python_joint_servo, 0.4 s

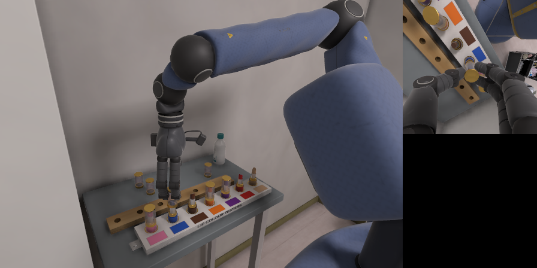R joints 141 14 -95 119 -65 48 52, 452 121 117, -4 2 -100, -89 46 5, 15, tips 0 -19 176, 15 18 178, -15 19 177. Torso joints 317. Base. Camera -24 258 469, 85 -39 -37, -41 -91 2
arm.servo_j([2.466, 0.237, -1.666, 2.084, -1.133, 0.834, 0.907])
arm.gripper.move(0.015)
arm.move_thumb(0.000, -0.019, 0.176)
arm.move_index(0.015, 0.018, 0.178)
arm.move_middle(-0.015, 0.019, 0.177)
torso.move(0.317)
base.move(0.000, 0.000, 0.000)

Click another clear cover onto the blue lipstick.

arm.servo_j([2.455, 0.236, -1.670, 2.097, -1.124, 0.816, 0.919])
arm.gripper.move(0.000)
arm.move_thumb(0.000, 0.006, 0.164)
arm.move_index(0.015, -0.003, 0.169)
arm.move_middle(-0.015, -0.002, 0.169)
